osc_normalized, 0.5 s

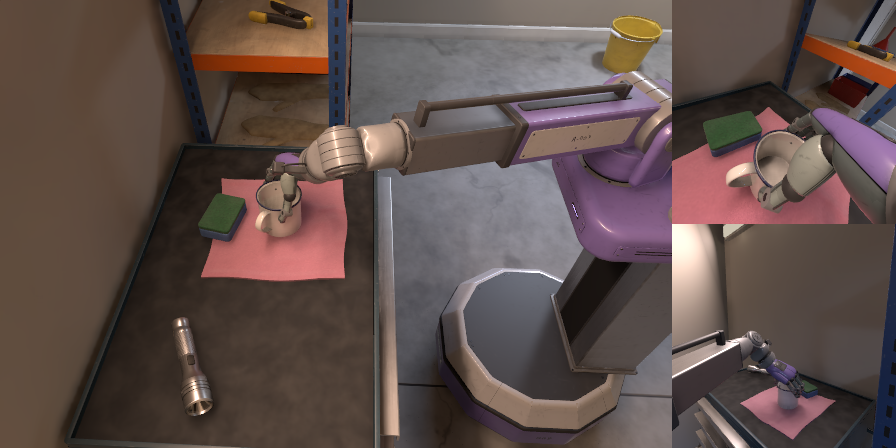R 774 192 71, 35 15 -93, 40 -92 0, 78, tips 16 0 123, 21 96 121, 4 90 123, -12 90 120, -28 91 104. Camera 626 857 760, 3 -66 -75, -100 -5 0

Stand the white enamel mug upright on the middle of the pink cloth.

[0.000, 0.000, -0.006, 0.000, 0.000, 0.000, -0.76, 0.004, -0.123, -0.001, 0.005, 0.088, -0.017, -0.002, 0.033, -0.002, 0.000, 0.016, 0.000, 0.000, 0.008, -0.006]
